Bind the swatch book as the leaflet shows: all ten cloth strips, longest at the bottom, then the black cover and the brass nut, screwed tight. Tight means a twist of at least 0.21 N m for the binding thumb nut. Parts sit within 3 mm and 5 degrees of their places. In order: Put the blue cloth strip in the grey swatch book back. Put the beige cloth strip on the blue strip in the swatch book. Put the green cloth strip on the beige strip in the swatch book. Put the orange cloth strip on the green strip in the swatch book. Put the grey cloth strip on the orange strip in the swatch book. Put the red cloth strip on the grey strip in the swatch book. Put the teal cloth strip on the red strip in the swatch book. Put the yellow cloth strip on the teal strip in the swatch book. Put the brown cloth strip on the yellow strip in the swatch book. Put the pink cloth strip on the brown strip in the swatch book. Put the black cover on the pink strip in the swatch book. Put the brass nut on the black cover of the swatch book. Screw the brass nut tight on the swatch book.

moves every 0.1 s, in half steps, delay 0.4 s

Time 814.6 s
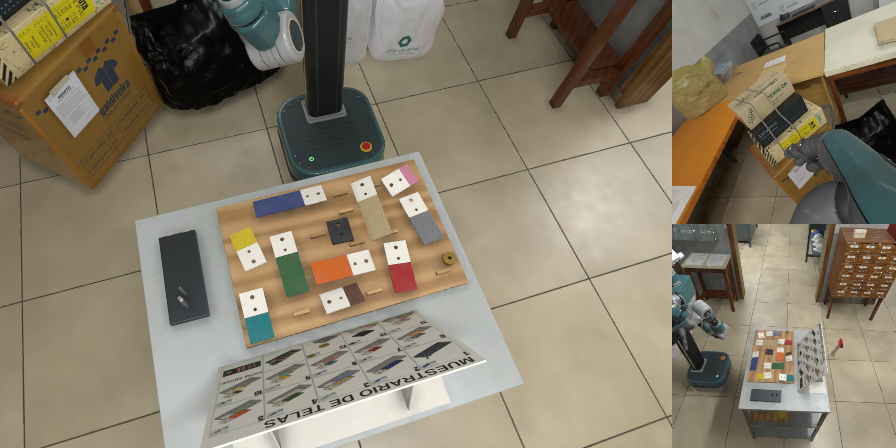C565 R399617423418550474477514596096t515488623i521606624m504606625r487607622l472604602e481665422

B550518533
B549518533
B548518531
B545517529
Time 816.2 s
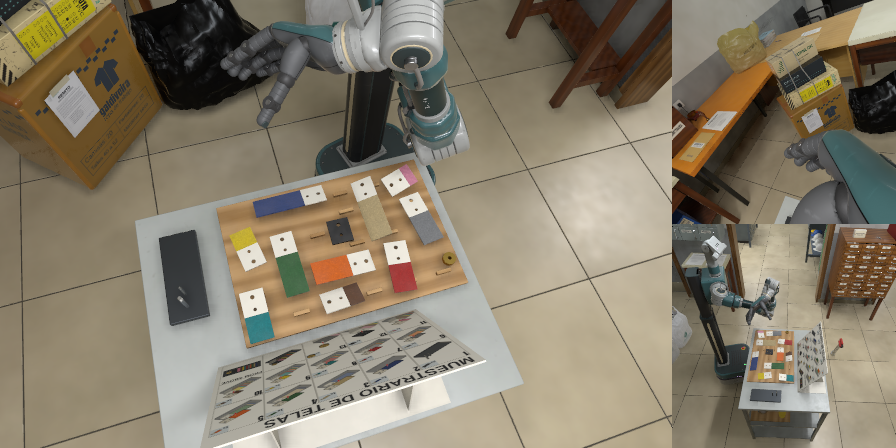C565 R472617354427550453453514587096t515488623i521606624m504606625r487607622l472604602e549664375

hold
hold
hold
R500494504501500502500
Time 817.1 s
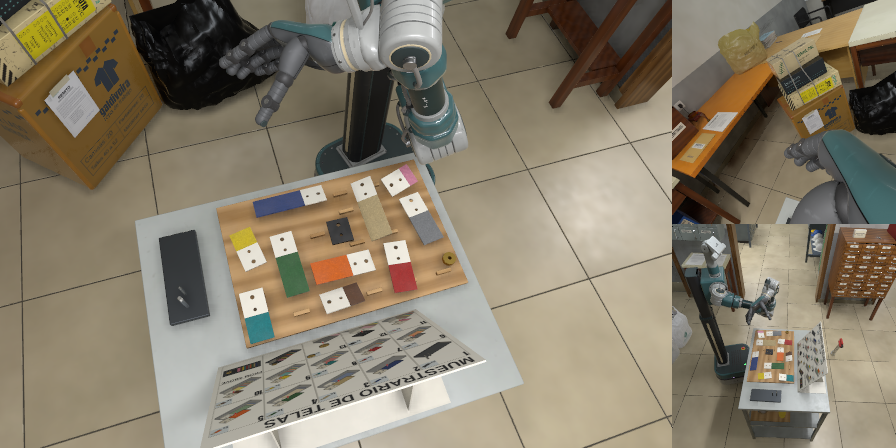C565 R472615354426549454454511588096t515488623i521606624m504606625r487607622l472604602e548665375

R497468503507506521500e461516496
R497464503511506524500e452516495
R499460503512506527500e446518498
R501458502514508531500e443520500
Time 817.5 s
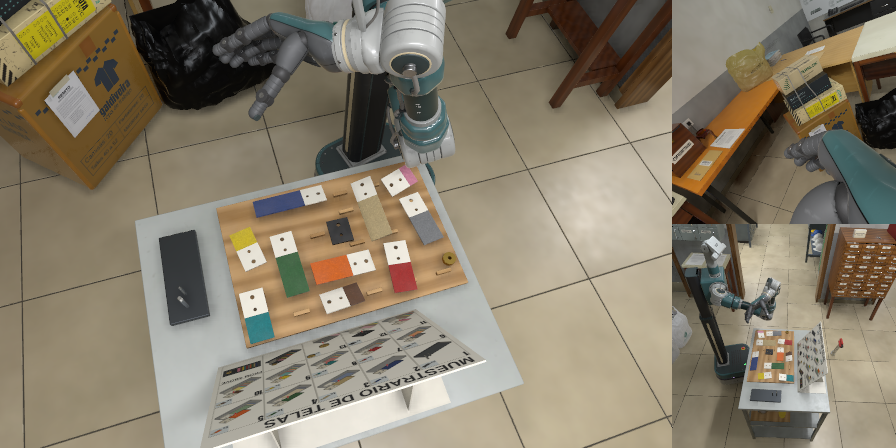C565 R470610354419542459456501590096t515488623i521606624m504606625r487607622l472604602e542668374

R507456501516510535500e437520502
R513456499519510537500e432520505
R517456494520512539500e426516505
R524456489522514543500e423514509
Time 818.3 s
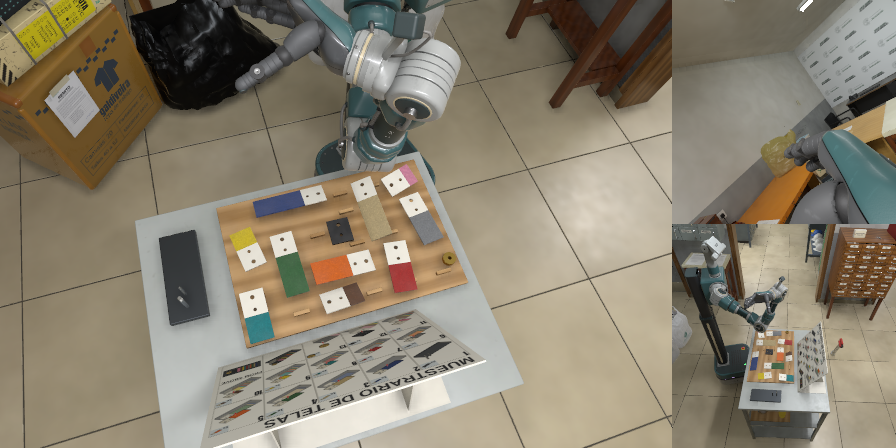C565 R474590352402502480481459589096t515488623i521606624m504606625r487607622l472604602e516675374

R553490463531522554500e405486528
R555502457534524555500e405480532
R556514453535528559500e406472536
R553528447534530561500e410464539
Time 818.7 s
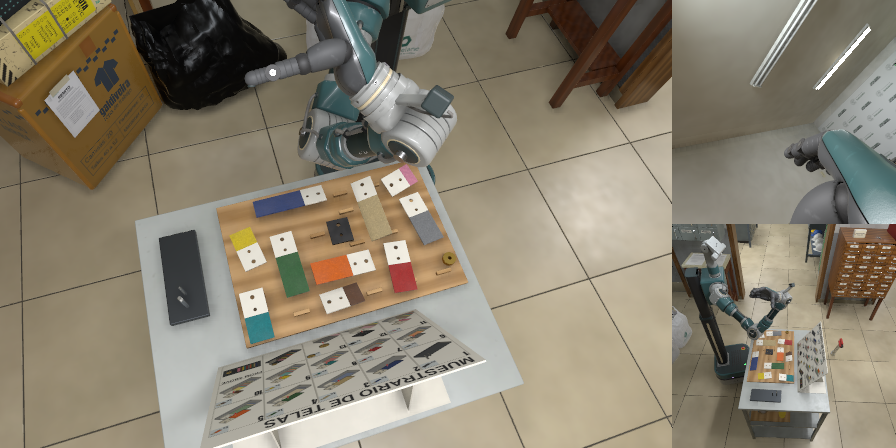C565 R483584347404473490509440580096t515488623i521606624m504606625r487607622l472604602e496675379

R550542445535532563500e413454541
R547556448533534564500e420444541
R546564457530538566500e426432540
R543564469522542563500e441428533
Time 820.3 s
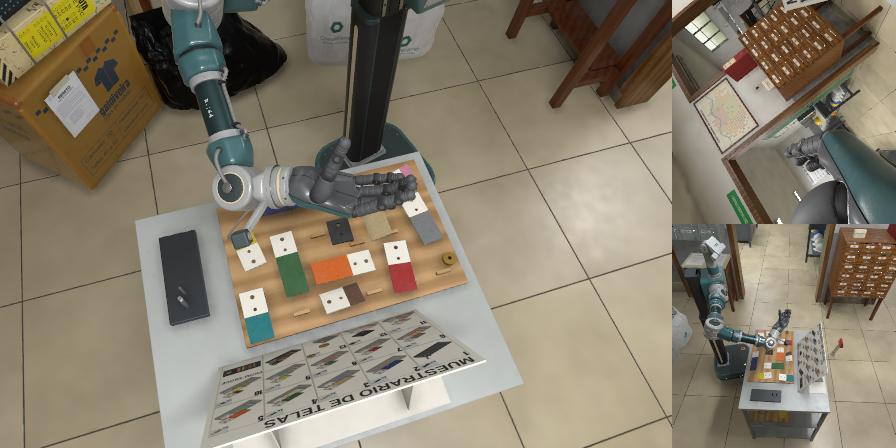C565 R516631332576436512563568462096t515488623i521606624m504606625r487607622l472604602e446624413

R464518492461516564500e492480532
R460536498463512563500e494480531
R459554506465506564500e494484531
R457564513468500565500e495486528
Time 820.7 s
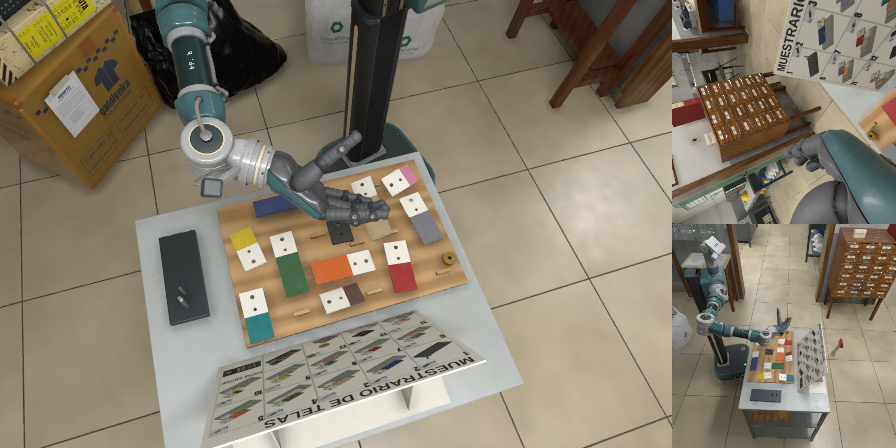C565 R512634330596477514526574438096t515488623i521606624m504606625r487607622l472604602e445617421

R453566517468496565500e494490531
R448562517470492564500e496488530
R448552517471490562500e497488528
R448544515470488560500e497490528
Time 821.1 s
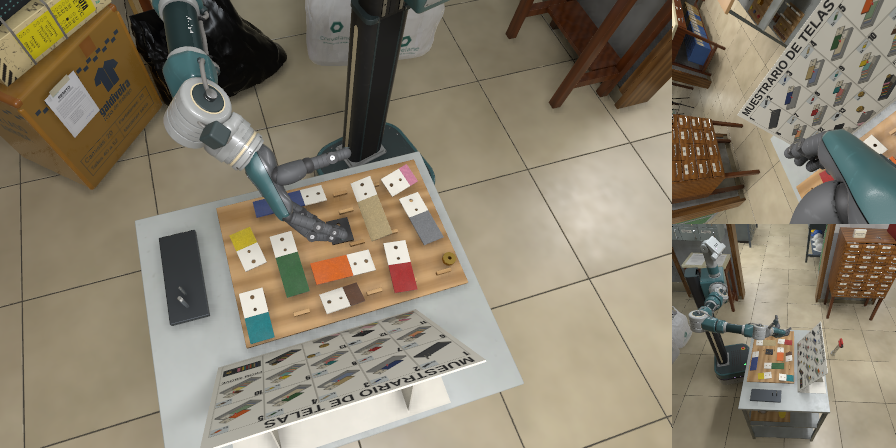C565 R502646330596528508490558419096t515488623i521606624m504606625r487607622l472604602e443613428

R449534514471486557500e497492528
R451526513474484554500e499490527
R455518512475484551500e497496528
R457514513476482548500e498496525
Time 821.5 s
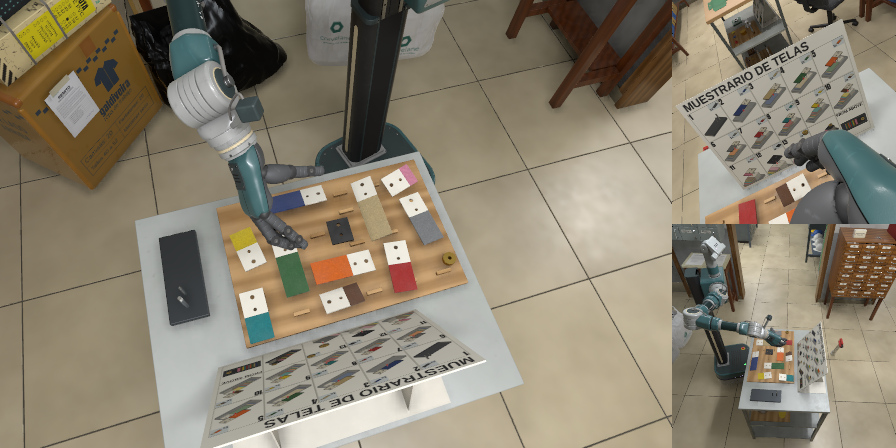C565 R490660333572569502475529408096t515488623i521606624m504606625r487607622l472604602e443610435

R464508512477482546500e498496525
R470506511478482543500e499496522
R474500510479480540500e499498522
R476498511482480537500e500500520
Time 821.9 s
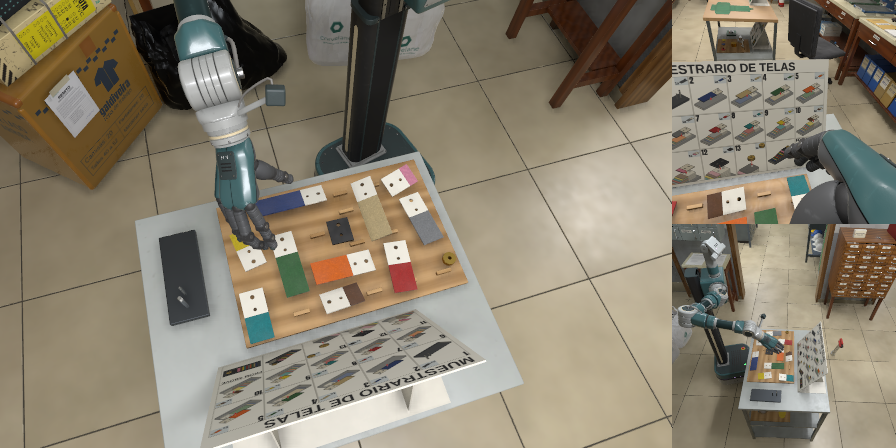C565 R478666335541591493481501402096t515488623i521606624m504606625r487607622l472604602e442608442

R483496510484482533500e499500518
R487498510486484533500e498500516
R489496509485484531500e500500515
R493496508487484525500e500500515
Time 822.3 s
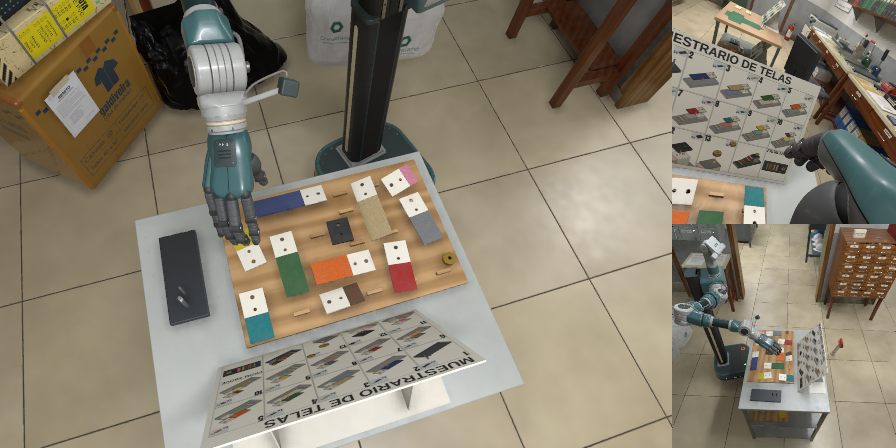C565 R470667337511597481500481402096t515488623i521606624m504606625r487607622l472604602e442607447

R494494507490486522500
R496494506491488519500
R501496506490488518500
R501498506493490514500
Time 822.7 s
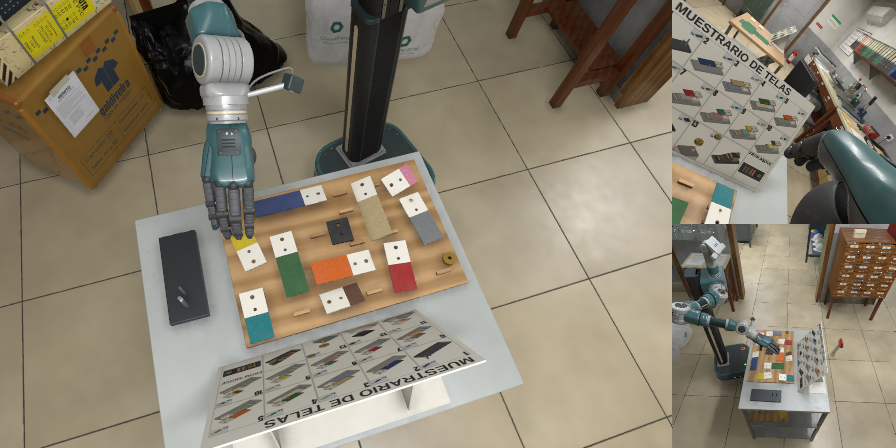C565 R466666338493595471517473405096t515488623i521606624m504606625r487607622l472604602e442606451

R501498506495492513500
R502498504496494511500
R503498503498496505500
R503498501499498503500
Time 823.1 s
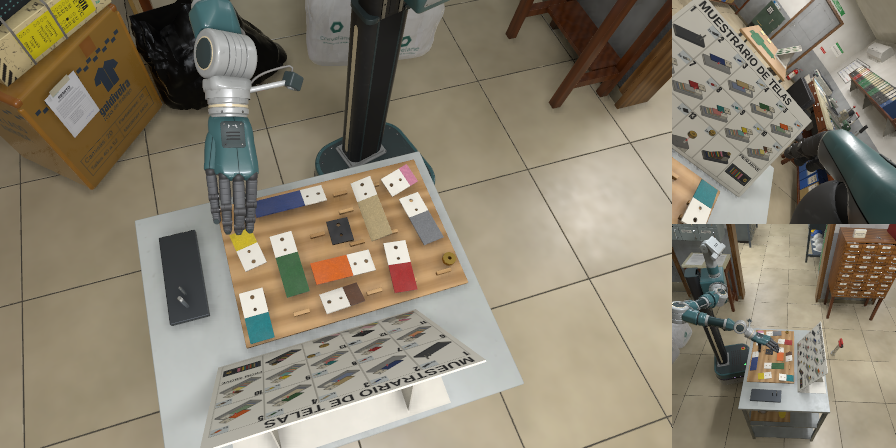C565 R465665339485592465527470408096t515488623i521606624m504606625r487607622l472604602e443606454

R503498501
hold
hold
hold
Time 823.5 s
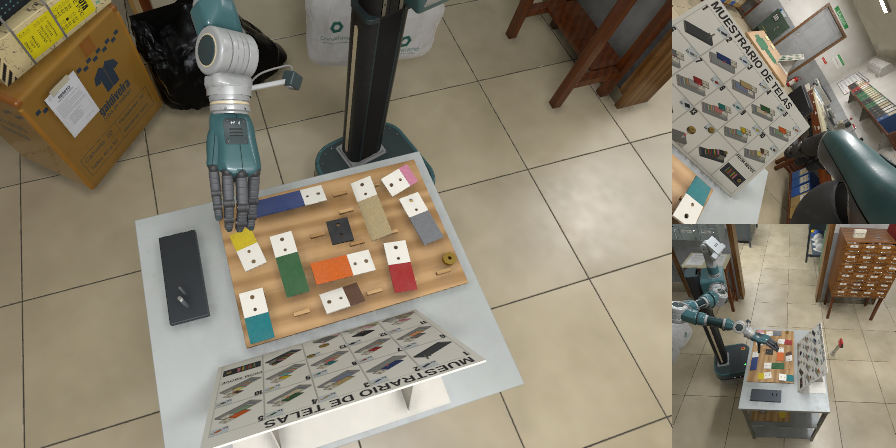C565 R465665340481591463531470410096t515488623i521606624m504606625r487607622l472604602e443606455

hold
R503500503
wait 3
R504498500m500499500
Ri498500500m500488501r500493501l500499501
Ri496500500m500457488r500467498l502482507
Ri495500500m501443464r502439474l505451500
Rm502459455r502447453l507439474
Ri498500500m502483468r504473453l505459452
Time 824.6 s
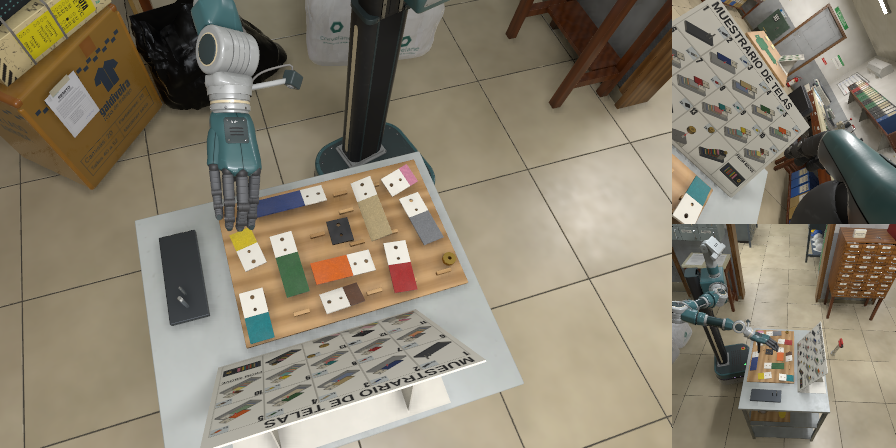C565 R465664340481591463531470410096t515488623i521606624m504605625r487606622l472604602e443606455

Rm501496487l503486463
Rm500498493r500499492l500500482
Rr500500498
R506508508498500501500t500505501i500495501m500500497r500501496l500501497
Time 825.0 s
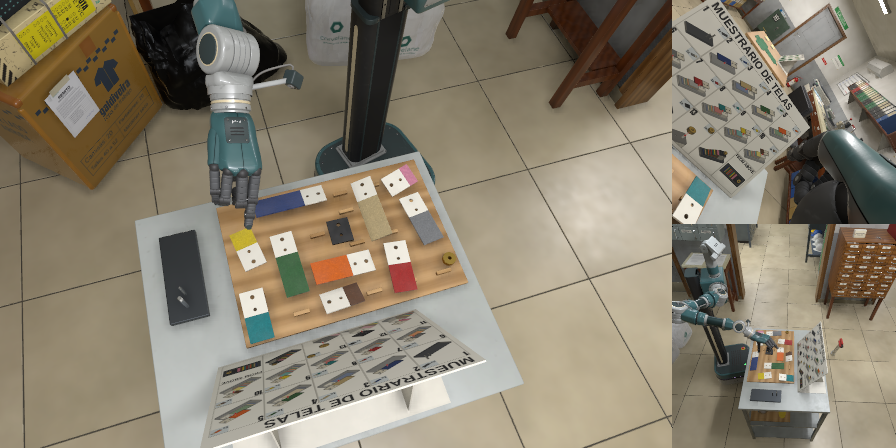C565 R465664340481591463531470410073t515488623i516604624m505546585r490542585l478543589e443606455

R517524523496498500500t500510502i500490502
R524540539494498501500t500512501i500488501r500500498
R533554553488500503500t500511499i500487494
R538562560484498503500t500510494i500489490
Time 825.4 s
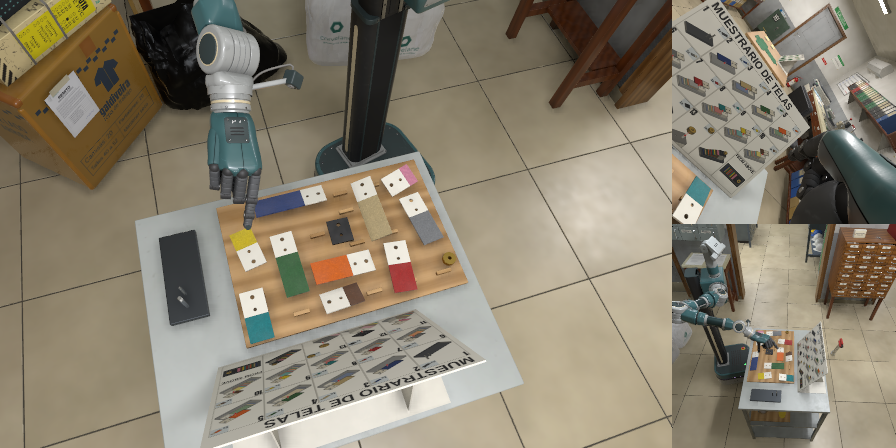C565 R466665340481591462531469410070t515489623i515604624m506543575r490540568l478539560e442607456

R541566561484498503500t500511487i500495492
R541568561491498500500t500504494i500496493e505600559
R542568558500496496500t500502494i500497495
R538570555511496491500t500503497i500497498
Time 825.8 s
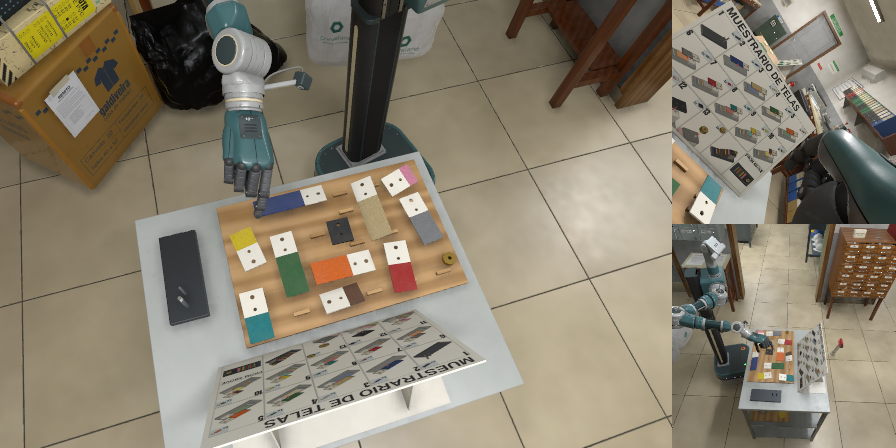C565 R471675349480588456532464413048t515503624i515587622m506544574r490540566l478539560e439625466

R535572552522498486500t500507497i500496500m500500498r500500498l501500498
R531576545529498482500t500501498i500500499m501500500r500500499l501500500
R529580540535498480500m500500501r500500501e490478474
R522584534535498480500m500500501r500500501l500500501e488480459
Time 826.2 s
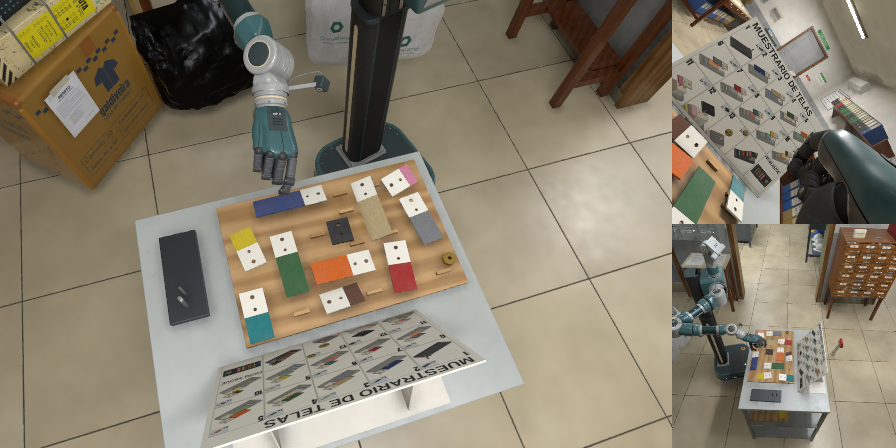C565 R479690362483586452533459415037t516511614i516581612m506544574r490540566l478539560e441642477

R519584527531498482500
R515578519524500485500
R509564511514500492500
R505544506
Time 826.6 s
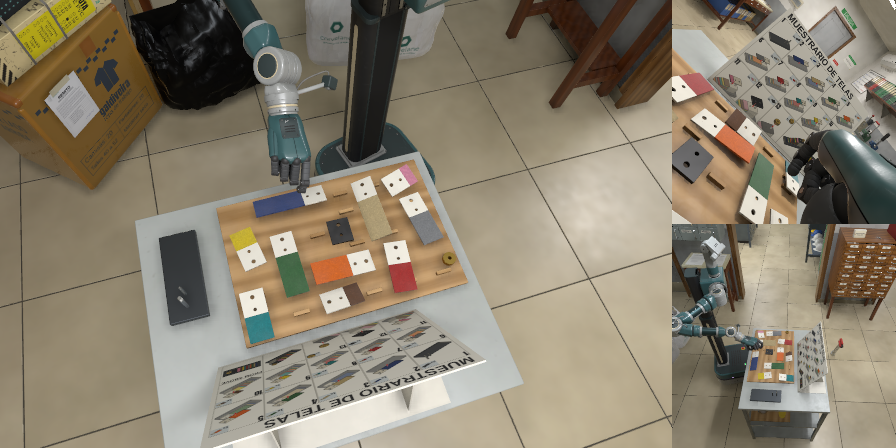C565 R486707372496596472530474408034t516513611i515581612m506544574r490540566l479539559e440639473

R503520503
hold
hold
hold
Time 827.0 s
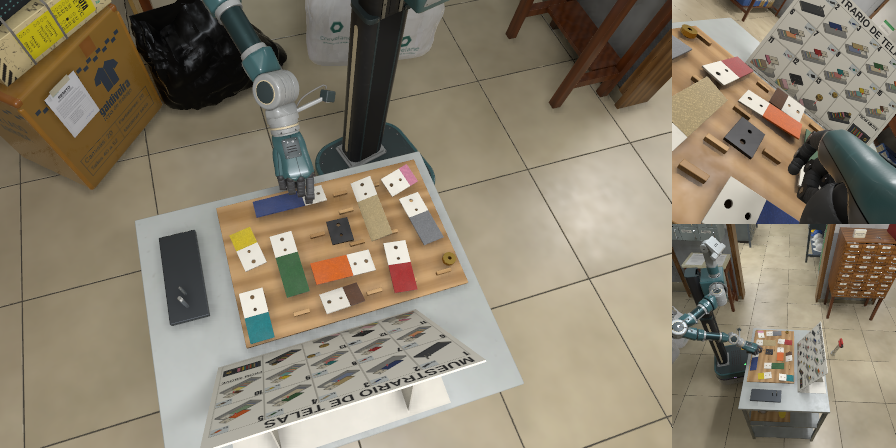C565 R488724376506599486528485405035t516513611i515581611m506544574r490540566l479539560e438642467

hold
R501498497
hold
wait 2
R502516504501500502500
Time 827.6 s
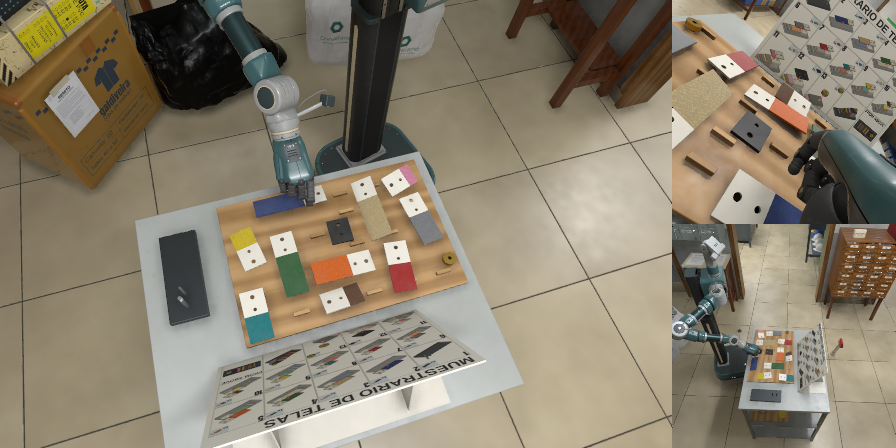C565 R488724376505599486528485405035t516513611i515581611m506544574r490540566l479539560e438642467

R498530505
R498534505
R499530503501502502500
R501524502
R501520502
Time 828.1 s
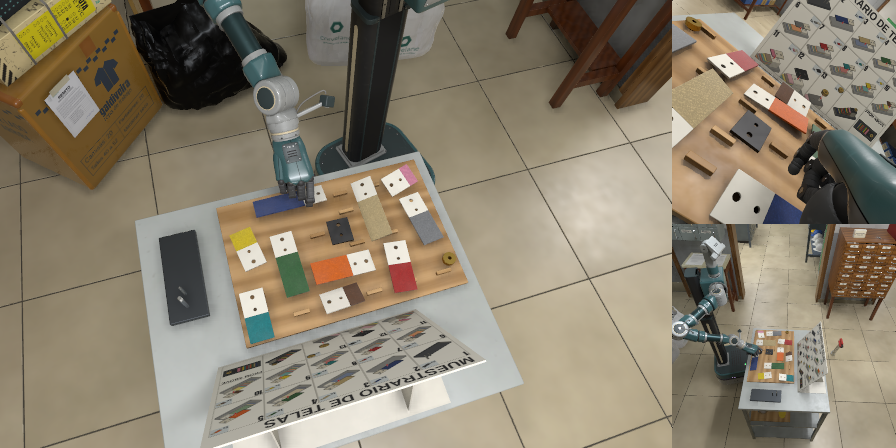C565 R488727377505599486528485405035t516513611i515581611m506544574r490540566l479539560e438644467

R501512502
hold
hold
Rt499499500
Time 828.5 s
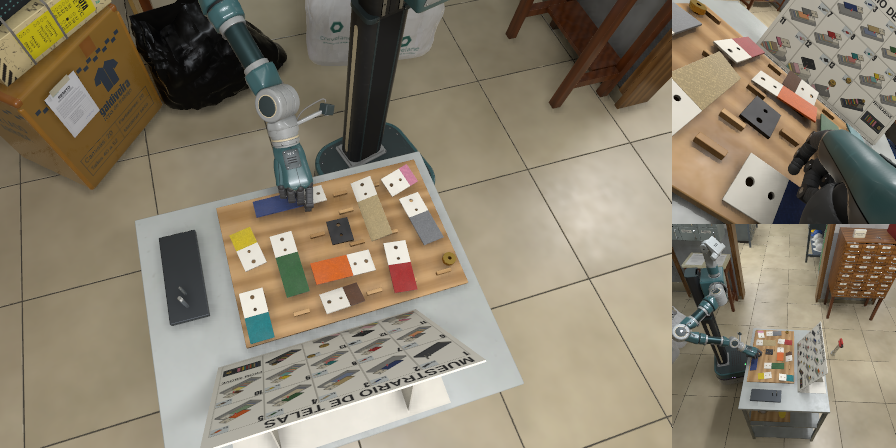C565 R487733377504599486528486405035t516513611i515581611m506544574r490540566l479539560e439649467

Rt500502496i500497496
R502506499t501504495i501495496
R502508499t501504496i501495497
R502506499t501505499i501496500
Rt500501500i500499500
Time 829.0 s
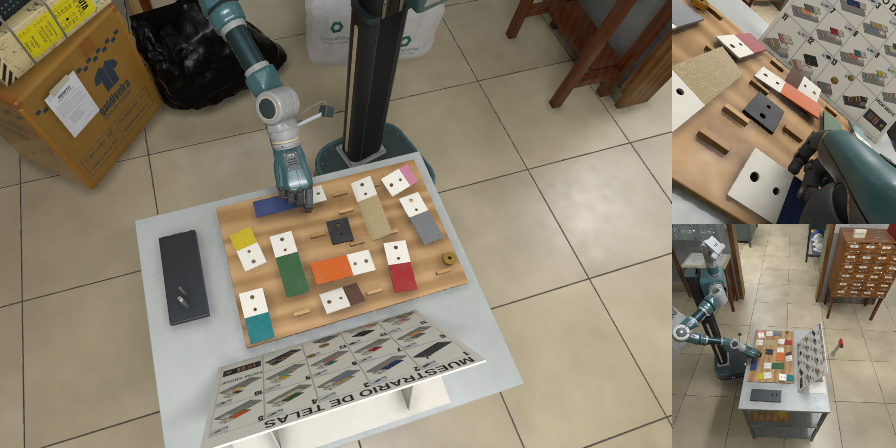C565 R487734378504599487528486405034t515513610i516580610m506544574r490540566l479539560e439649467

Rt499503500i500496499m500500498r500500498l500500499
R502500499t500506499i501494498m500500497r500500497l501500497
R502496499m500500497r500500497
R502488499m500500497r500500497l501501497
R503478501m500500497r500500497
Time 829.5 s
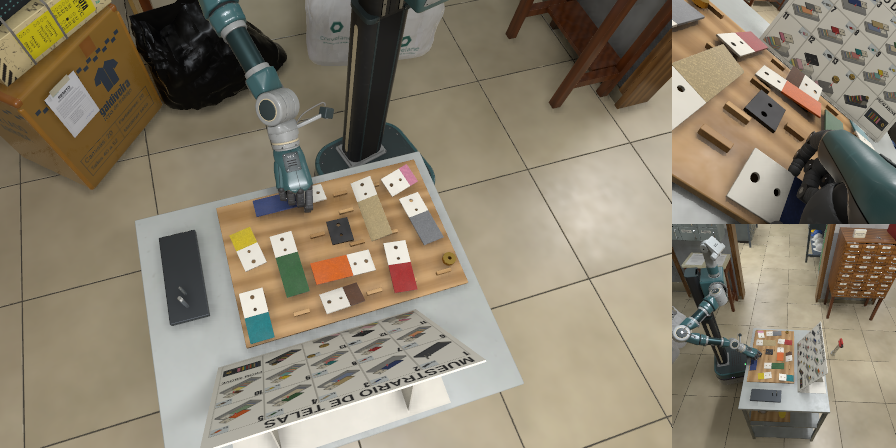C565 R487735377504599486528486405029t516517607i516577608m506544574r490540566l479539559e439650467

R504472500m500500497r500500497l500500498
R503470501m500500497r500500497l500500498
R503474501
R502484499m500500497r500501497l500501498
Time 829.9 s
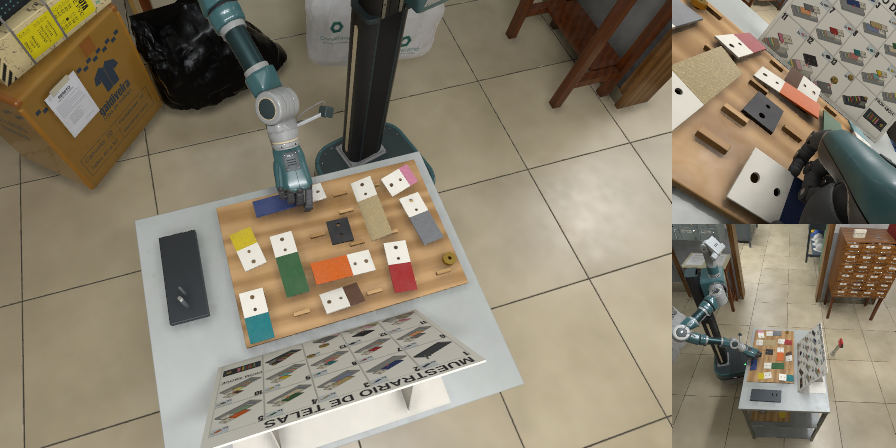C565 R487732377504599486528486405028t516517607i517576607m506544570r490540562l479540556e439648467

hold
Rm500500497l500501498
Rm500501498r499501499
R503496501
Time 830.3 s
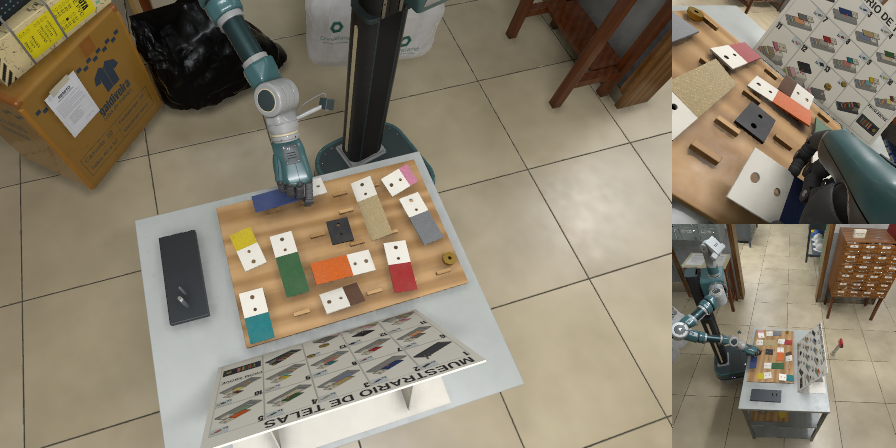C565 R487727377504599487528486405028t516517607i517576607m506544566r490540559l479540553e438643467

R503472501
R502444499499504498500m500500499r500502499l500501500
R490428492495518498500e506478532
R474424481491534500500
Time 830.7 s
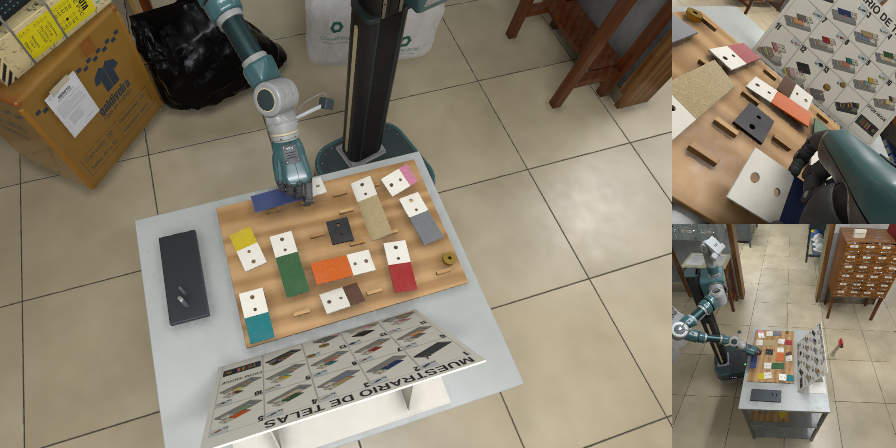C565 R487727377504599486528486405029t516517607i517576607m506545563r490541557l478541551e438643467

R452444467487546499500
R431472454487552499500
R421488448488554499500e511582500
R422492445491554495500e506572480
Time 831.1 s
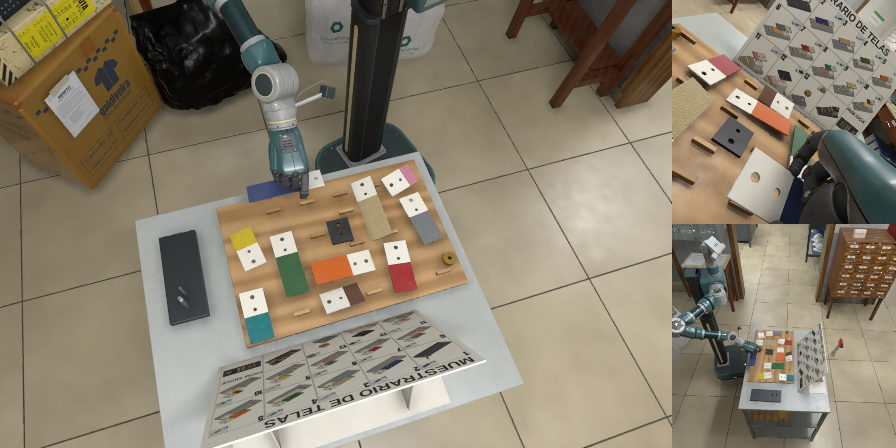C565 R484712375503598483515482403029t516517607i517576607m506545562r490543556l478542551e440639473

R422496445497554493500e500556461
R422498443500554491500e495540441
R422498443504554489500e493528431
R422496445506554489500e492518425
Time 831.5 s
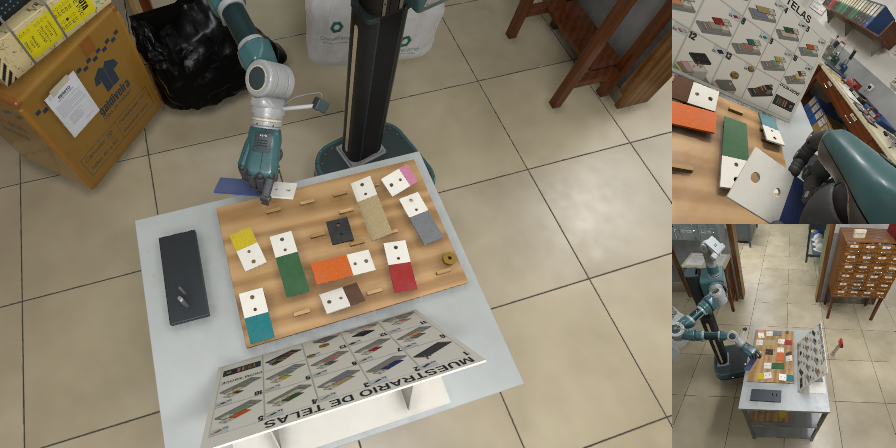C565 R467708364497597475476475406029t516517607i517576607m506545562r490543556l478542551e442654474

R425498446509552487500e493506416
R428502447515550484500e494496408
R429504449519548485500e497486401
R431504450523546483500e501476396
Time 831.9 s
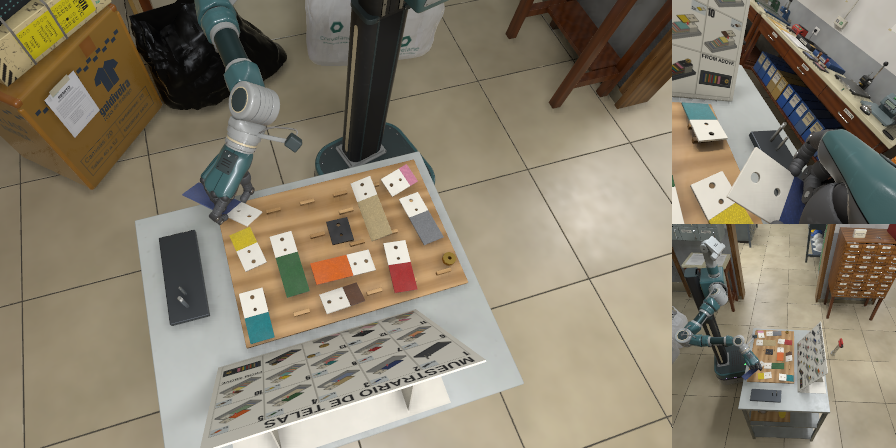C565 R450708353496598479439482423029t516517607i517576607m506545562r490543556l478542551e440661461

R435508453524544485500e508470391
R441514457525542487500e515466397
R455522468519534489500e517466411
R469528479511524495500
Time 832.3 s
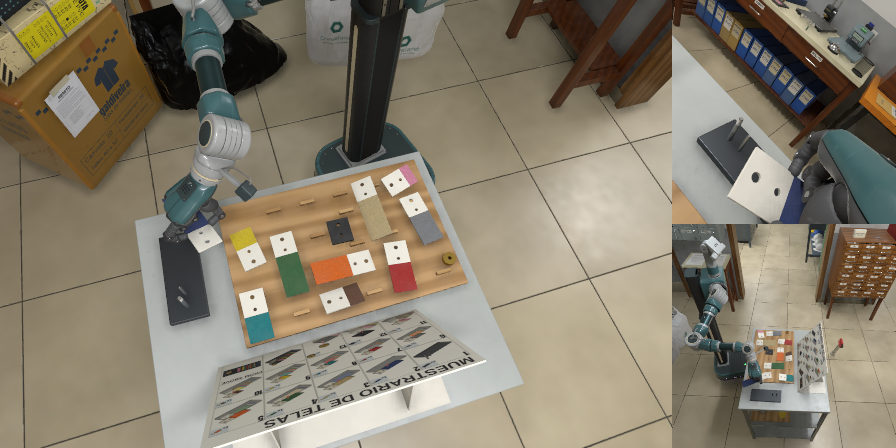C565 R434710342505600494414501449029t516517607i517576607m506545562r490543556l478542551e440659440

R483518492504514500500
R496504500
R500498504501500502500
hold
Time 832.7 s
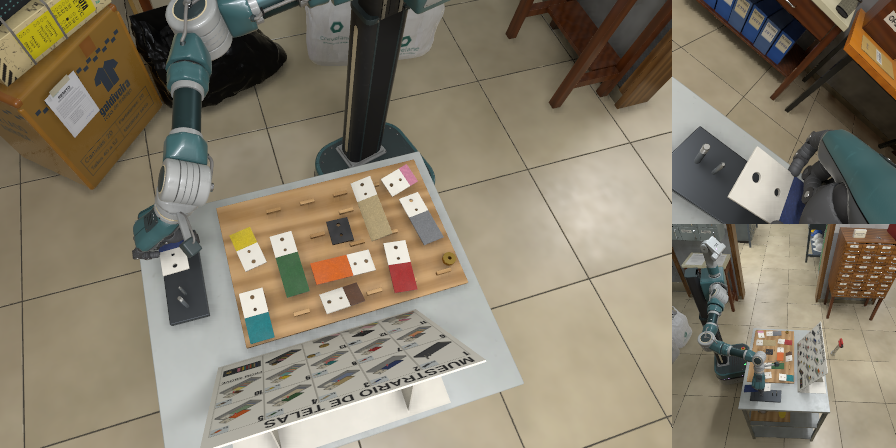C565 R424715334514599506405515474029t516517607i517576607m506545562r490543556l478542551e443652422

R504498498
R508502483504500500500
R514506467510500502500
R519506459512500503500
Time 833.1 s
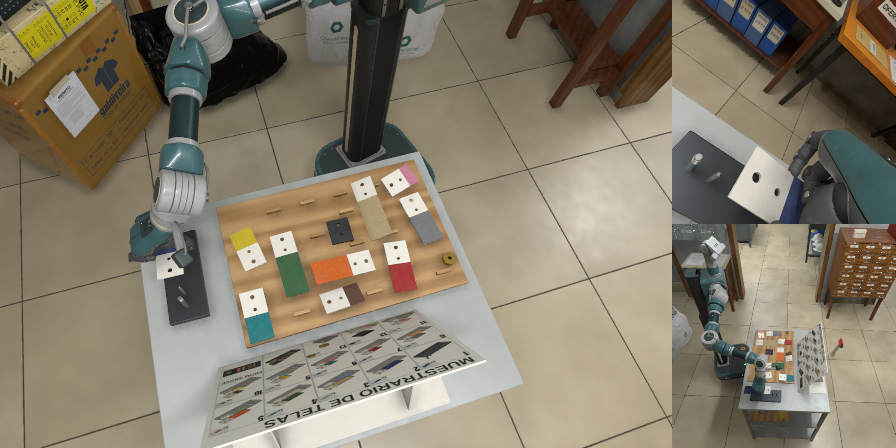C565 R423716334513599507404515476029t516517607i517576607m506545562r490543556l478542551e443651420

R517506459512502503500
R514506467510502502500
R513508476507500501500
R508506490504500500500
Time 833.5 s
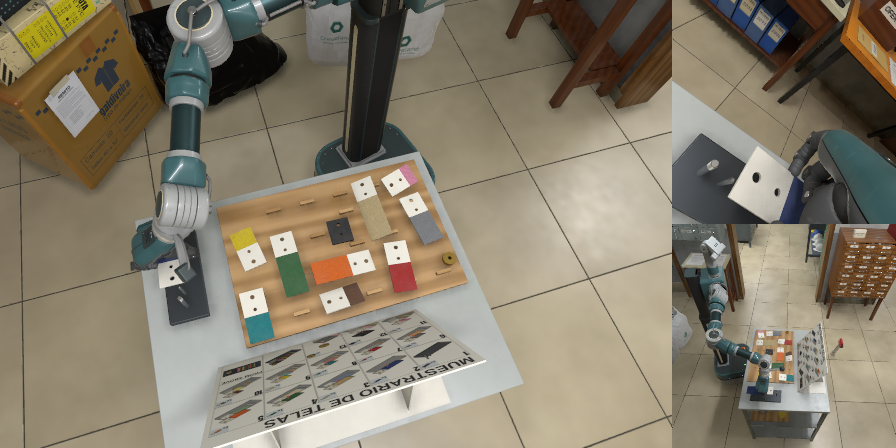C565 R425717328513598513404515477029t516517607i517576607m506545562r490543556l478542551e448644409

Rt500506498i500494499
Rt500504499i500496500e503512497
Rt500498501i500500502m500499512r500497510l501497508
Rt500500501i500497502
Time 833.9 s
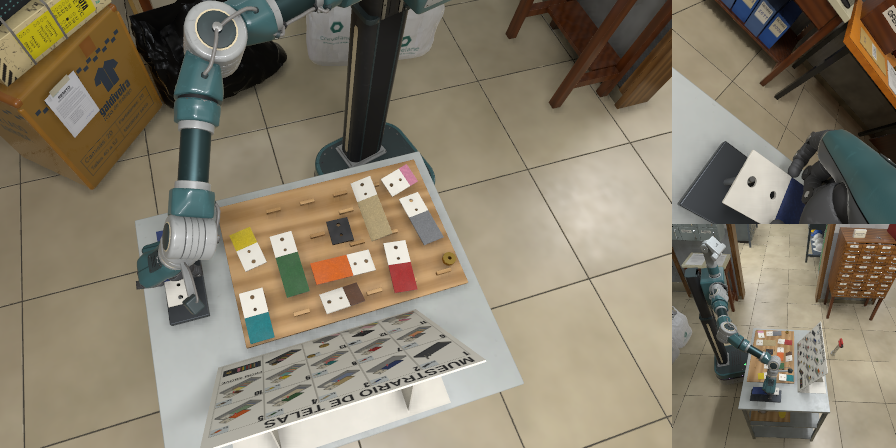C565 R428720322512598519404516479022t516521606i517572606m506545562r490543556l478542551e456637396

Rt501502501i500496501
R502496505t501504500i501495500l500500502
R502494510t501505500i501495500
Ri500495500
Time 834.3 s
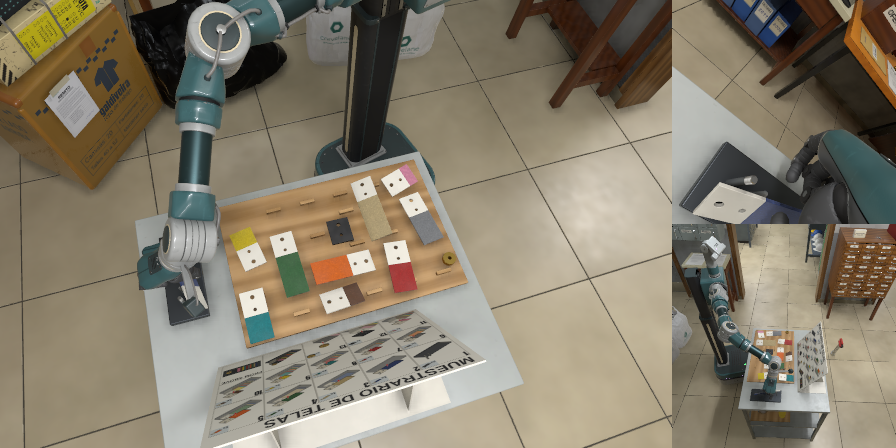C565 R427720322512598519404516479019t516523606i517569608m506543572r490540564l479539558e456637396

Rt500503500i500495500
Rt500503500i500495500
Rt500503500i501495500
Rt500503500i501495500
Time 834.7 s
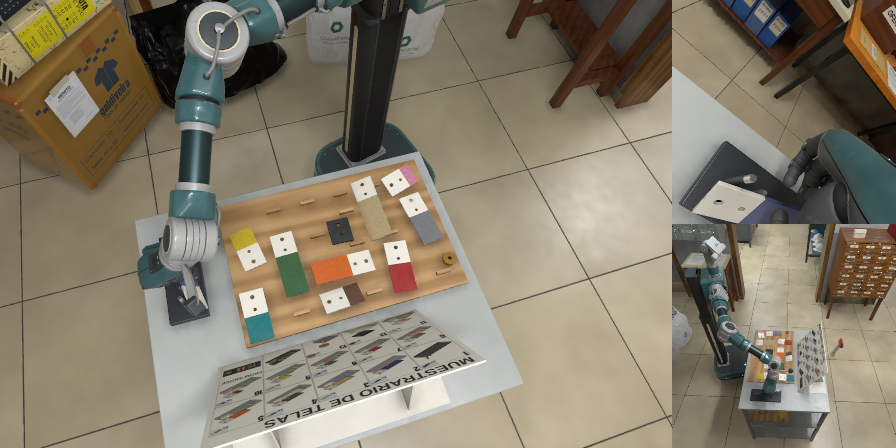C565 R427719323512598519404516479010t517528607i518563608m506544574r490540566l478539559e456637397

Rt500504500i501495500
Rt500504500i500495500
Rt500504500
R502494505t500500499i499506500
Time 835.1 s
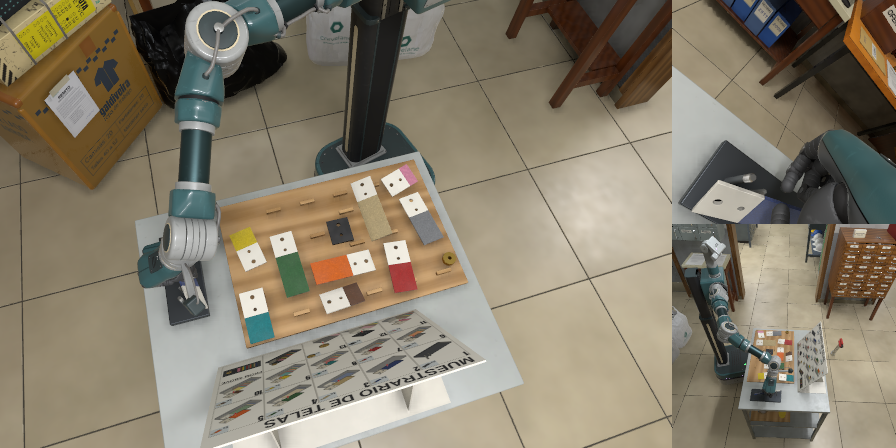C565 R427719323512598519404516479003t517532607i519556608m506544574r490540566l478539559e456637397

R503480503494498507500t500493501i498513499
R503466497488496512500t500488501i498517499
R503468481485496516500t499485500i498517499
R505480463483496516500t498486503i498517505
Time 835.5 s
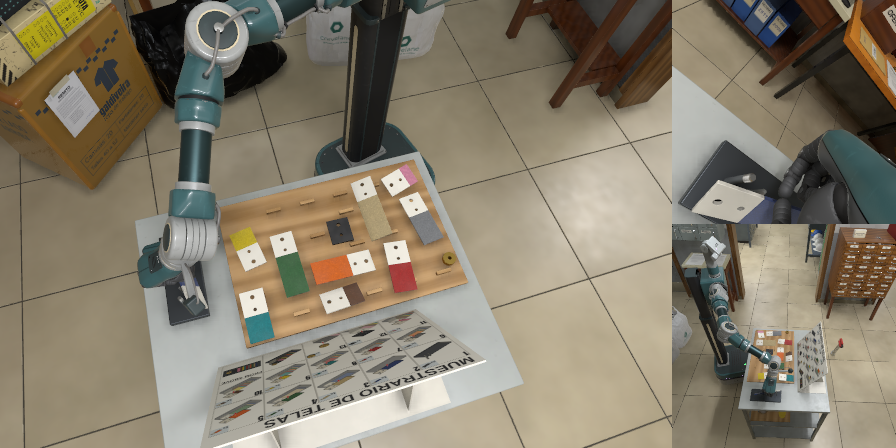C565 R428719323512598519404516479000t517536607i519554608m506544574r490540566l478539559e456637397

R507492453483496516500t497485510i498517513
R505498454483496516500t498485515i499513516
R503504459485496516500t500481513i500514511
R504510465488496512500t503481506i500512504
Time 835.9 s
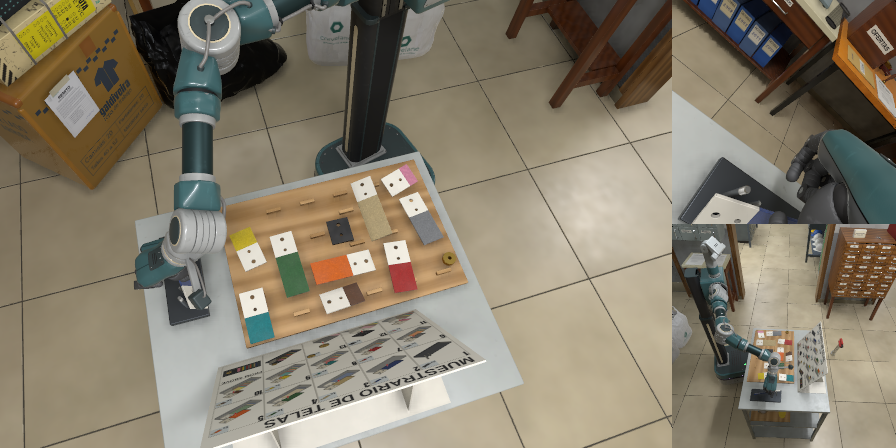C565 R427714317501600509403503475026t516520608i516576609m506544574r490540566l478539559e454637399

R503522477493498508500t501486501i500510500
R503534488i500509498
R503540497498500501500t499496499
R503538501t499498499
